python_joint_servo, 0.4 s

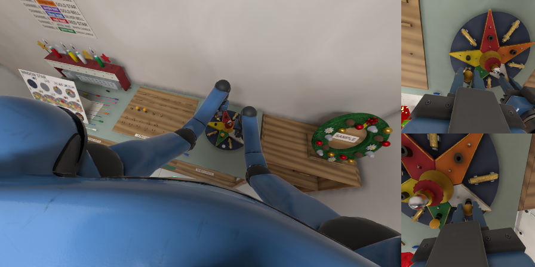R joints -13 21 71 0 -93 13, 554 -107 70, 0 0 -100, 0 -100 0, 22. L joints -18 33 67 0 -101 18, 603 49 155, 0 0 -100, 0 -100 0, 22. Torso joints 775. Base. Camera 91 17 881, 44 12 -89, 27 -96 0
right.servo_j([-0.224, 0.374, 1.245, 0.001, -1.619, 0.228])
right.gripper.move(0.022)
left.servo_j([-0.308, 0.583, 1.172, 0.001, -1.756, 0.309])
left.gripper.move(0.022)
torso.move(0.775)
base.move(0.000, 0.000, 0.000)

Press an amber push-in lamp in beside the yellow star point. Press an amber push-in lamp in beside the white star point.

right.servo_j([-0.222, 0.388, 1.163, 0.002, -1.553, 0.226])
right.gripper.move(0.000)
left.servo_j([-0.306, 0.593, 1.148, 0.002, -1.746, 0.303])
left.gripper.move(0.000)
